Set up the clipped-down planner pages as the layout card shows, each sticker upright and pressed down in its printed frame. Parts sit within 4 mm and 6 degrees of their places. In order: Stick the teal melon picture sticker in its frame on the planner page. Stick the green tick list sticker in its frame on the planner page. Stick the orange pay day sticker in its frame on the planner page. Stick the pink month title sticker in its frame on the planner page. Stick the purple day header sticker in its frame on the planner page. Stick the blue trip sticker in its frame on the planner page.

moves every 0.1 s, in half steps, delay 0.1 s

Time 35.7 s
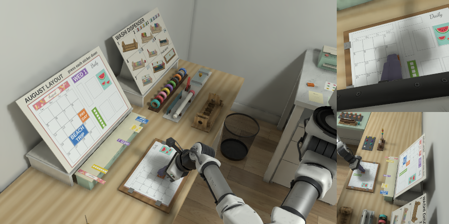C540 R508723421445579525541500591000e571658323

R500508500
R500510500
Re498500502
hold
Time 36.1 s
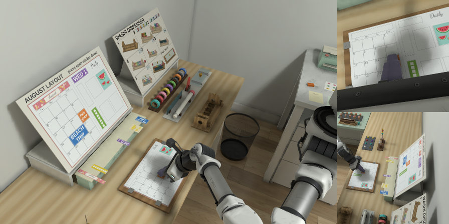C540 R508723421444579526541500591000e571659323

hold
R493488495500500500530
R483466488
R458442479502500502500
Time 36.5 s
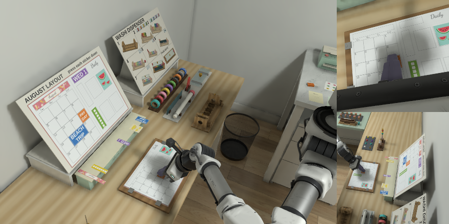C540 R507721420444579526541500591000e571657322

R438436468501500504500
R418444463501500504500
R406456464501500504500e493456505
R398470465501500504500
